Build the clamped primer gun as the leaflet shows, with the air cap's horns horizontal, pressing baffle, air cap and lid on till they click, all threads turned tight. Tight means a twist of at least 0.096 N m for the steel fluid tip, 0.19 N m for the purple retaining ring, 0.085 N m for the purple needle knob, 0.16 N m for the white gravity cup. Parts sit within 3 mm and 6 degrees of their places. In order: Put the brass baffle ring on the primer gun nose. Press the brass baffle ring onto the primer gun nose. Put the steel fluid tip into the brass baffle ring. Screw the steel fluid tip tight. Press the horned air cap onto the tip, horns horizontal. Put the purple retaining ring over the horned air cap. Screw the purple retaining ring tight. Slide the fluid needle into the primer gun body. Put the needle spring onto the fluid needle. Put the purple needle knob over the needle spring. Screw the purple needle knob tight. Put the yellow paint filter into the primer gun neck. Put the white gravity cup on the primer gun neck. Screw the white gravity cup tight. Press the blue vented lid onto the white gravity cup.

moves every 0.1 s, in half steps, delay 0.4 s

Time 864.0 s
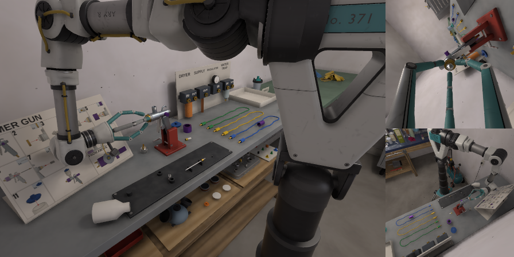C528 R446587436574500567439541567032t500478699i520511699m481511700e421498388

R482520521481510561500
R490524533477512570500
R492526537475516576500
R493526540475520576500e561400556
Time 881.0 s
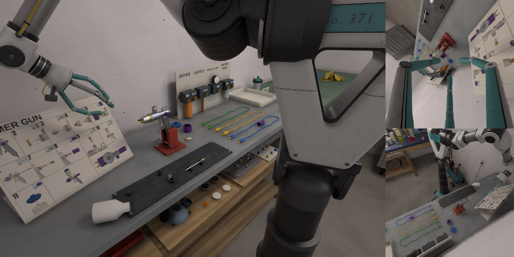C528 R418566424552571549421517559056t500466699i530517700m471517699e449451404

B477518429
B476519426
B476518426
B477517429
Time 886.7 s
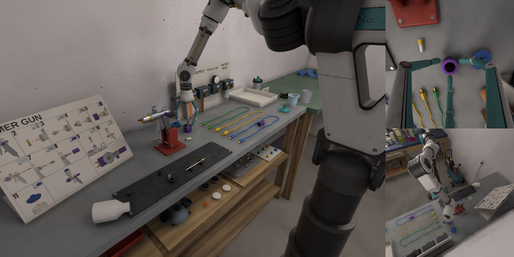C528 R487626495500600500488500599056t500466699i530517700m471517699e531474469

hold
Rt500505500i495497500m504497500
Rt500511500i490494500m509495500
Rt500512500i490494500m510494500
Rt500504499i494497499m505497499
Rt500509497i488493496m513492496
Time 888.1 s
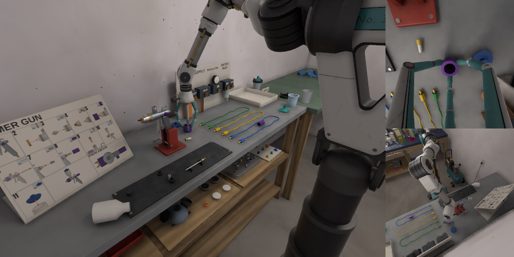C528 R487627496500600500488500599039t500475698i521513699m477514699e530475469

R518368499502500464500
R521356498501500456500
R524350498502500451500
R524348498500500450500
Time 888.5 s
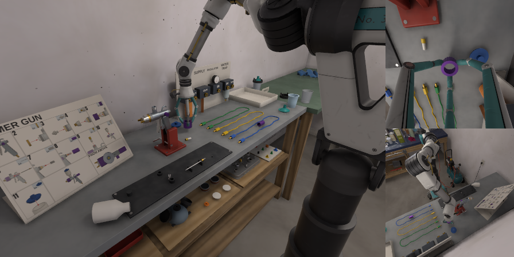C528 R489616496505600501488500599039t500474698i522513699m477514699e535468468

R528348499501500448500
R531352498501500448500
R537362501502500451500
R542374501502500454500e465486484
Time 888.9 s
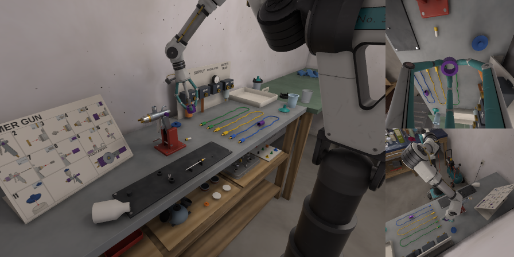C528 R494592496529596502488502599039t500474698i522513699m477514699e535459464

R547392501501500458500m521486492
R546408502502500464500
R542426501500500470500
R534442501501500476500
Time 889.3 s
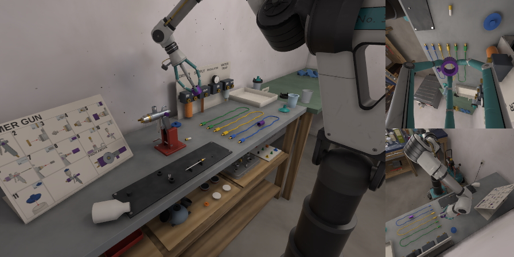C528 R501570497553584503489503599039t500474698i522513699m477514699e531453460

R523462500
hold
hold
hold
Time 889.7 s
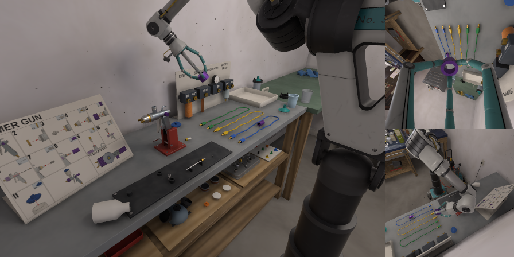C528 R508556498567574504490505599039t500474699i521513699m477513699e529450458

hold
hold
B501500506
R502496497 B503499518
B506498531
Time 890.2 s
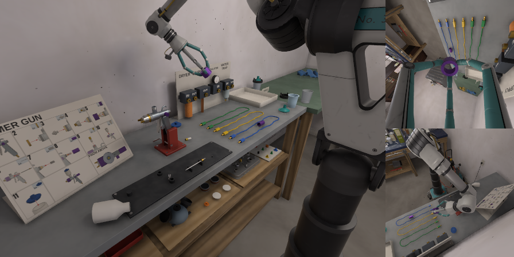C528 R510554498570571504490505599039t500474699i521513699m477513699e528449457

B508497542
B511497553
B513497562
B514497569
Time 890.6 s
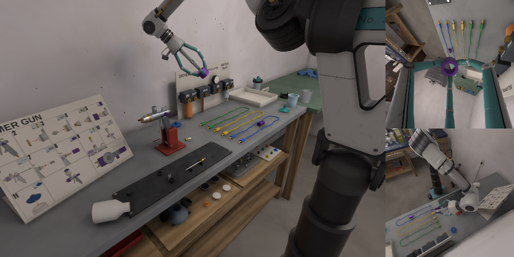C528 R502553494570572507485505599039t500474699i521513699m477513699e522449454

B514496575
B515496578
B516496579
B515497577
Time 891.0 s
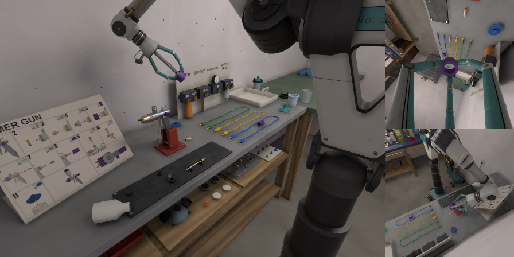C528 R471554475567571519468505595039t500474699i521513699m477513699e498449439

B514497573
B513497567
B512497560
B510497550
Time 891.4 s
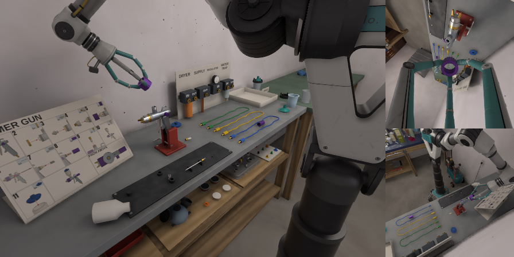C528 R438554442561571534447505585039t500474699i521513699m477513699e472449413

B507498539
B505499527
B503499514
hold
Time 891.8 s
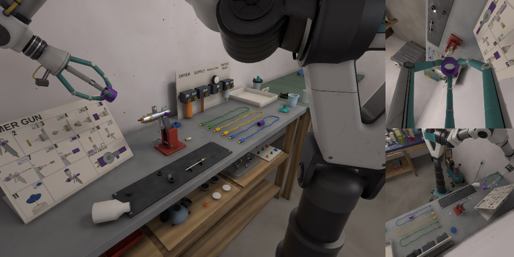C528 R418553411554571545433505574039t500474699i521513699m477513699e457449390

hold
hold
hold
hold
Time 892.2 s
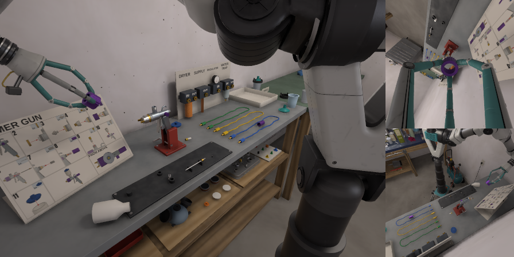C528 R413553402552571548429505570039t500474699i521513699m477513699e453449382

R520500490492488487500
R540502483484474471500
R564506471475456451500
R582508464465444436500
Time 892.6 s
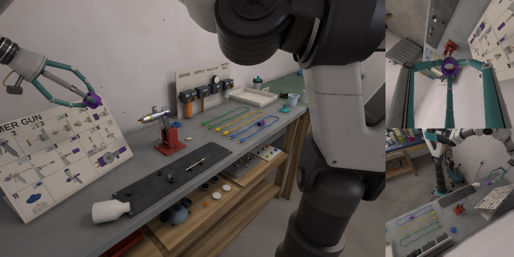C528 R413553403552571547429505570039t500474699i521513699m477513699e453449383

R595510457458436423500i481487493m521485492e480520493
R605512454453432417500e474514478
R600516460449434411500e463514460
R588524473445438406500e455530461
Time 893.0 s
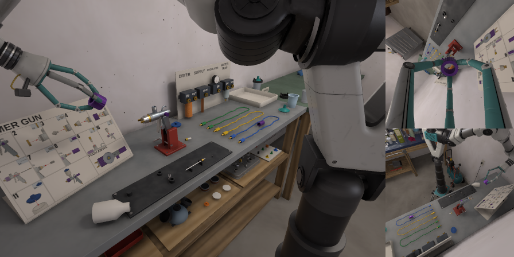C528 R421554399557565550420528553039t500474699i521513699m477513699e453450384

R559542502442444404500e439554454
R528560533439450401500e429584464
R500576560437456400500
R485584574436460399500
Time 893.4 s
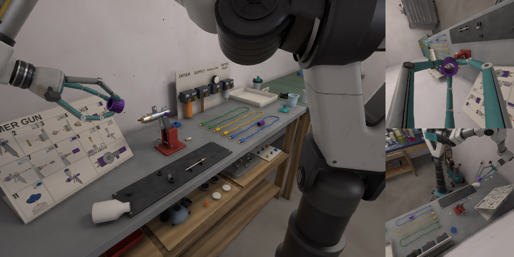C528 R437556394564550558433574511039t500474699i522512699m477513699e449452380

R477588580433464399500
R476588582431470398500
R477584580433476402500
R481578576437480407500
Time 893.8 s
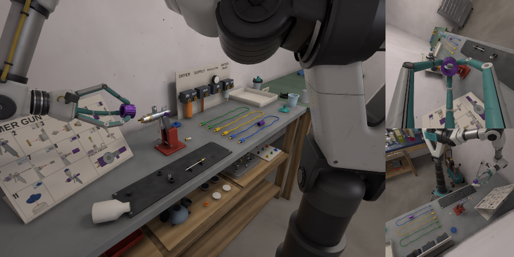C528 R440566401572532562484594470039t500474699i522512699m477513699e439466375

R482570567443484417500
R487560558450488430500
R497542548464492448500
R507526538475494466500
